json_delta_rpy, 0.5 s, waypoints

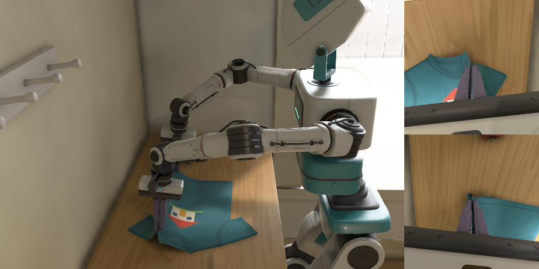R 589 -161 68, 12 0 -99, -99 0 -12, 4. L 591 225 69, 13 0 -99, 99 0 13, 4. Base. Camera 329 1361 887, 9 -91 -40, -100 -8 -4

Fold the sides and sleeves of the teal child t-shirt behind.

{"right": {"position": {"x": 2.1, "y": -0.7, "z": 50.5}, "rotation": {"roll": 0.0, "pitch": -6.7, "yaw": 0.0}}, "left": {"position": {"x": 1.6, "y": 0.2, "z": 50.2}, "rotation": {"roll": -0.1, "pitch": -6.7, "yaw": 0.0}}, "base": {"forward": -0.1, "left": 0.1, "turn_left": 0.0}}
